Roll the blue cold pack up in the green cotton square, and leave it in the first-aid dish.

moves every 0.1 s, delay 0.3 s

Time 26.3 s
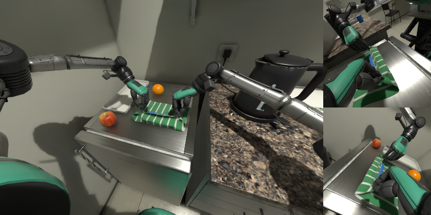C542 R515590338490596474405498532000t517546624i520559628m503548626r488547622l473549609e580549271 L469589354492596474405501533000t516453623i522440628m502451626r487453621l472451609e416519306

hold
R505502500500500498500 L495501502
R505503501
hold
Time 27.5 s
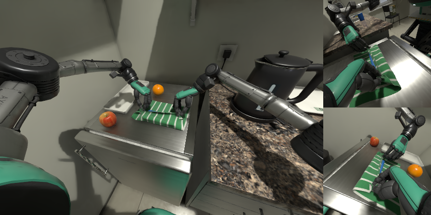C541 R518592341489595471406500533017t516533624i522564627m503566627r487565624l470566611e576549273 L469592358490595471405500532015t516466624i521435627m504438626r486433623l470432611e421525309

R506488520516500494500 L507488520516500494500t500501500
R505490518516500495500 L506491518516500494500r500498500
R504493514516500495500i500502500m501499500 L505494515517500494500
R503496511517500494500i500500501m500497501e515495494 L505496511517500494500
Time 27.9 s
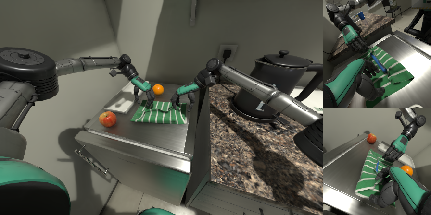C541 R521588351497600492406500533050t515517624i520581623m504583623r488577622l472579609e576545273 L472587367497600492405500533044t515483624i521423625m504424625r488423621l472421609e419523309

R502497510517500494500i500499501m500496501 L504497510516500494500
R502498510517500495500i500498502m500495501 L503497509516500494500e484496492
R502499510516500495500i500497501m500496501 L503498510517500494500e484496491
R502499510516501494500i500497501m500496501 L504499510517500494500
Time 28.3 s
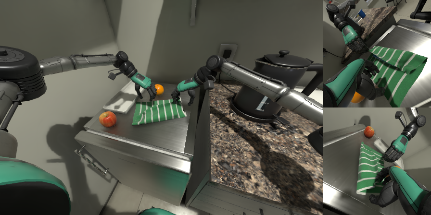C541 R522586357506599516405500532048t515517624i520581624m504580624r488577622l472579609e582543271 L474586373505599515405500533044t515483624i521423625m504423625r487423621l472421609e413521305

R502498509516501495500i500497501 L504499509515501495500
R501499505510500497500m500498500 L502499505510501496500
Ri500498500 L501499502
hold
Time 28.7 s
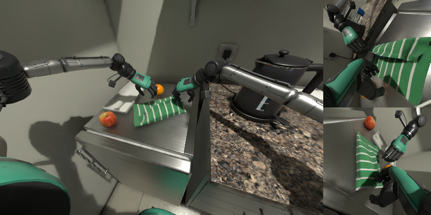C541 R523585361513592537406500533044t515517624i521577626m504576626r488577622l472579609e586543269 L476585378513592537406500533044t515483624i521423625m504423625r487423621l472421609e407521302

hold
Rm500501500
R500499500
hold
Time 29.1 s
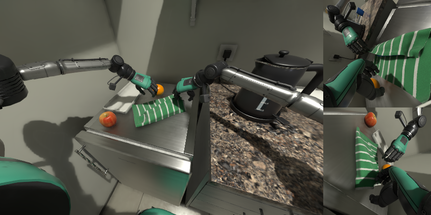C541 R523585362513592538406500533044t515517624i521576626m504576625r488577622l472579609e587543268 L476585378514591538406500533044t515483624i521423625m504423625r487423621l472421609e405521301

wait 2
Ri501497501m500507501r500508501l503498501
hold
Ri501497501r500508500l503499500
Ri500497501m500505500r500506499l501502500
Ri500497500m500505499r500505499
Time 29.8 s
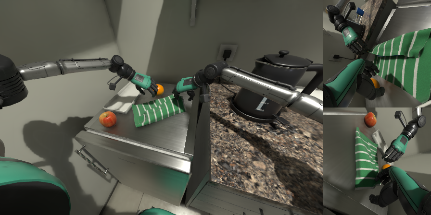C541 R523585362513592538406500533045t515517624i522574626m504581626r488583623l474578610e586543269 L476585378514591538406500533044t515483624i521423625m504423625r487423621l472421609e405521301

Ri500497500m500505499r500505499
Ri500496500m500505499l500502500
hold
Ri500496500
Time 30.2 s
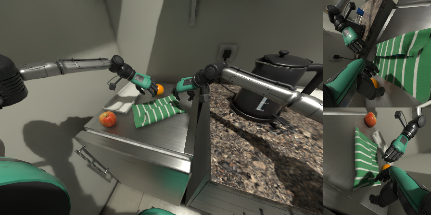C541 R523585362513592538406500533046t515517624i522570627m504587626r488590622l475580610e586543268 L476585378514591538406500533044t515483624i521423625m504423625r487423621l472421609e405521301

Ri500495499l499502500
Ri500495499
Ri499495499
R499500499t500497500i499509500m500489500r500488500l498500499 L499500500
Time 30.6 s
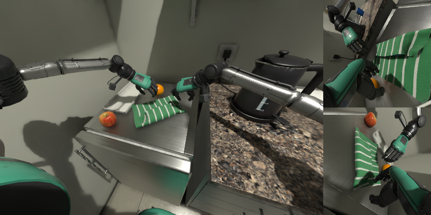C541 R523585362513592538406500533045t515517624i522565627m504590625r488591621l475582610e586543268 L476585378514591538406500533044t515483624i521423625m504423625r487423621l472421609e405521301

R494500497500505501500t500492500i499518499m500494500r500494500l498504499 L494498501
R488500496499509501500t500486500i500526499m500502500r500502500l499509499 L489496502
R484498495499512501500t500483500i500525499m500512500r500513500l500513497 L485494503
R482498494498513502500t500482500i500522500m500517500r500515500l500513496 L483494503
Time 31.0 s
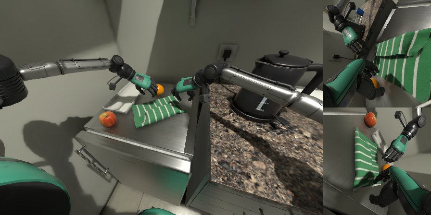C541 R522586361514592537406500535048t515515624i521571626m504583625r488584621l473583609e586543268 L475585378514591538406500533044t515483624i521423625m504423625r487423621l472421609e405522301

R481499493498514502500t500485499m500515500r500514500l500511495 L481493504
R482500493498514502500e491491506 L480493504
R482499494498514502500i500503499 L481493504
R482498494498514502500 L482494503
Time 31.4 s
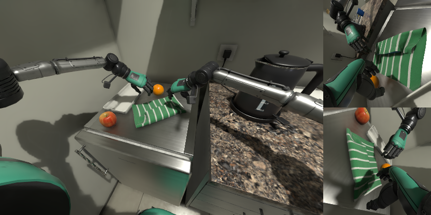C541 R514585358519593531416499554096t515491624i521601626m504602625r488602622l473600605e584541270 L467582380514591538406500533044t515483624i521423625m504423625r487423621l472421609e403522299

R482499493498514501500 L485495503
R482499493498514501500 L486495503
R482500494498514502500 L489496502
R482500494498513502500 L491497502
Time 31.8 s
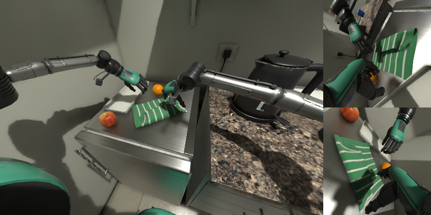C541 R508585356522594525427499569096t515490624i521602626m504604625r488604622l472603603e579538273 L461580381514591539406501533044t515483624i521423625m504423625r487423621l472421609e401522298

R482500494498513502500 L495498501
R483499493499513501500
R484499493499513501500
R485499494498512501500
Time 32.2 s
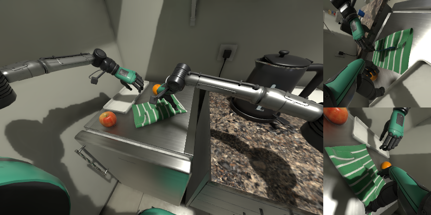C541 R501585353523596518442499582096t515490624i521602626m504604625r488604622l472603603e572538275 L457579382514591538406501533044t515483624i521423625m504423625r487423621l472421609e400522298

R487499496498510501500
R489499497499508501500
R494500497
hold
